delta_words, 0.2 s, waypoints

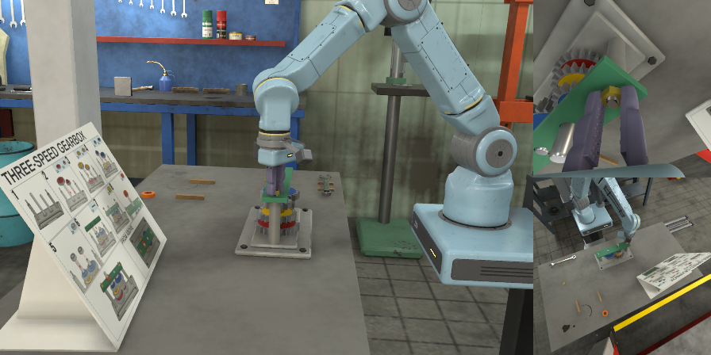R 20 305 1034, 0 100 0, -63 0 -77, 16. Base. Camera 448, 1 26 96, 100 -2 0

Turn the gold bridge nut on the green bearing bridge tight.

R left 1 away 3 cw 29 close 8 B500500500
